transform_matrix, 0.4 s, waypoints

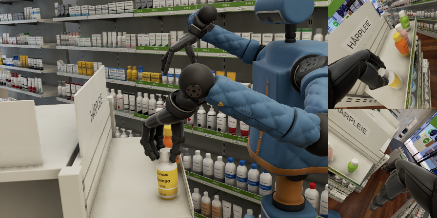R 414 -28 237, 0 0 -100, 100 0 0, 96, tips 17 -13 122, 29 106 123, 6 107 125, -18 107 121. L 491 463 112, 3 -3 -100, -70 72 -4, 24, tips 16 -26 123, 25 -67 125, 6 -65 124, -14 -60 121. Camera 503 1231 426, -1 -97 -26, -100 3 -5
right matrix: -0.001 1.000 -0.002 0.414 1.000 0.001 0.000 -0.028 0.000 -0.002 -1.000 0.237; gripper: 0.096; thumb: 0.017 -0.013 0.122; index: 0.029 0.106 0.123; middle: 0.006 0.107 0.125; ring: -0.018 0.107 0.121
left matrix: -0.718 -0.696 0.026 0.491 -0.696 0.717 -0.034 0.463 0.005 -0.043 -0.999 0.112; gripper: 0.024; thumb: 0.016 -0.026 0.123; index: 0.025 -0.067 0.125; middle: 0.006 -0.065 0.124; ring: -0.014 -0.060 0.121

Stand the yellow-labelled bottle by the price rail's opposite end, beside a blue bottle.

right matrix: -0.001 1.000 -0.002 0.414 1.000 0.001 0.001 -0.027 0.001 -0.002 -1.000 0.237
left matrix: -0.718 -0.696 0.026 0.492 -0.696 0.717 -0.034 0.463 0.005 -0.043 -0.999 0.119; gripper: 0.037; thumb: 0.017 -0.018 0.123; index: 0.026 -0.075 0.125; middle: 0.006 -0.075 0.124; ring: -0.015 -0.073 0.121
